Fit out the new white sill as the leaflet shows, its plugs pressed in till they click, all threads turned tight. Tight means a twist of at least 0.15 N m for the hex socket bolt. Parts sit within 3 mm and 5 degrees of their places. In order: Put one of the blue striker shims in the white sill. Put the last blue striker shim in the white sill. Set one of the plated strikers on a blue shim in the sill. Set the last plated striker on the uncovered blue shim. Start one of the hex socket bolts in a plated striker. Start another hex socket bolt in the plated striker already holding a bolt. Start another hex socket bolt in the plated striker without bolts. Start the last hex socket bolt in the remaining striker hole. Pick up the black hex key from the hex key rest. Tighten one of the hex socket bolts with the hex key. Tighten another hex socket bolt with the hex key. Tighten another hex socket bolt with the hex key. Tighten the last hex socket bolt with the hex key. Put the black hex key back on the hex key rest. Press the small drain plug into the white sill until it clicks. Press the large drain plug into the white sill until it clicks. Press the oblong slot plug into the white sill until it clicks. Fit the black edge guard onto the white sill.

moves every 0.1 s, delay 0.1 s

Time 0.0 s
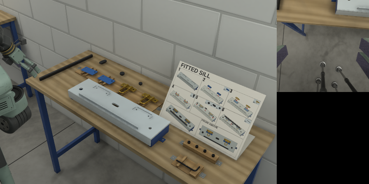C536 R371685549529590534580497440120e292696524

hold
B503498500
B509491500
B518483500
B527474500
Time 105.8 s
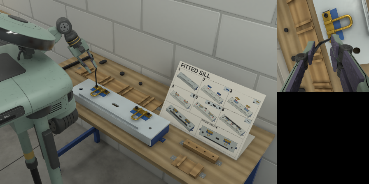C536 R440696575544590499421538452029e350693537

R508498499508532528500e534435511
R506498499504525521500e531465515
R504499500502516513500e521484512
R502499500501508506500
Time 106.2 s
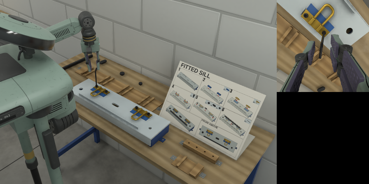C536 R444695574503600499400503498029e362665541

hold
R500500500500500500500
hold
R500501500
R501508502498502501500
R502516503497504501500
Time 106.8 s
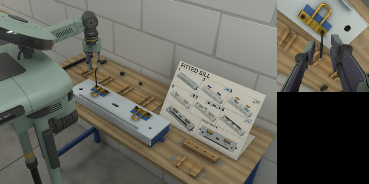C536 R444695574500600500400500502029e365663543

R502524502497503501500
R501527500
R500525499
R500519499
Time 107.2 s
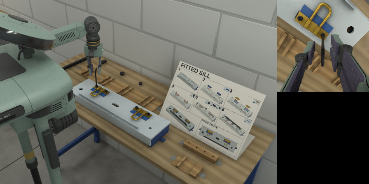C536 R445702575499600496400499506029e365668546

R499510500
hold
R500500500
R500500500500500500471
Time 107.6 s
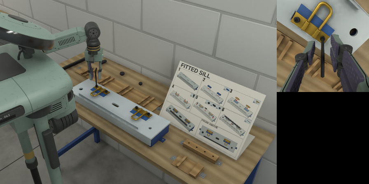C536 R445709575498600496400499506029e364670546

hold
hold
hold
hold
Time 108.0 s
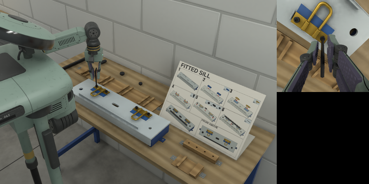C536 R445709575498600496400499506012e364671546

hold
hold
hold
hold
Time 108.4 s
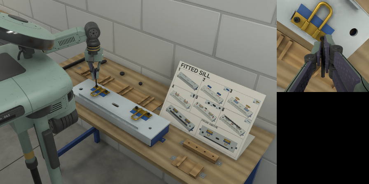C536 R445709575498600496400499506005e364671546

hold
hold
hold
R500499498502500499500
R499499497504503499500
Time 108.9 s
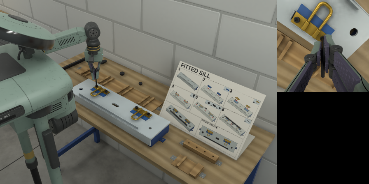C536 R445709575499600496400499506005e364671546

R499499498503515499500e495495493
R499500500500529499500e497495495
R498500501499543500500e500501500
R498500501500551500500e499502500
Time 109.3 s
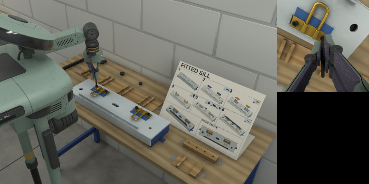C536 R444709574500600500403500526005e362669544

R498500501500549500500
R499500501500542500500e500511505
R499500501500529500500
R500499500500517500500
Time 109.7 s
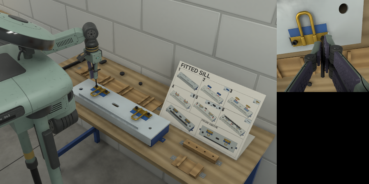C536 R444709575500600500441500581005e362673545

R500496500500508500500
R500492500500500500500
R500492499500485500500
R501496499500470500500
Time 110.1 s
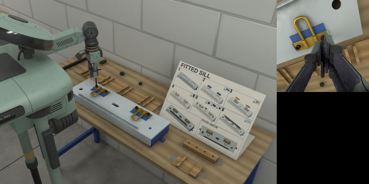C536 R444707575500600500454500589005e363674546

R502498499500455500500e499477489
R502497499500447500500
R502496498500442500500e501478489
R502497499500442500500e501493497
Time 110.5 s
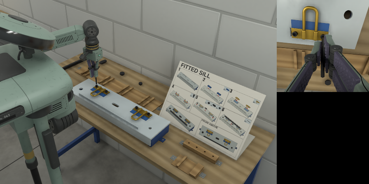C536 R444706574500600500413500549005e363665542

R502497500500441500500e502497500
R502497501500441500500e501501502
R502497501500441500500e502499501
R503497502500440500500e502501503
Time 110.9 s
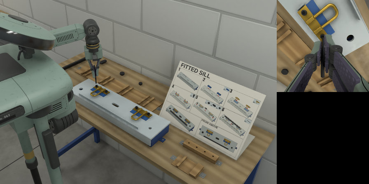C536 R445704574500600500405500468005e363662541

R502497502500441500500e502503504
R501497502500442500500e501498500
R500498502500442500500e501499500
R500497502500441500500e501502502
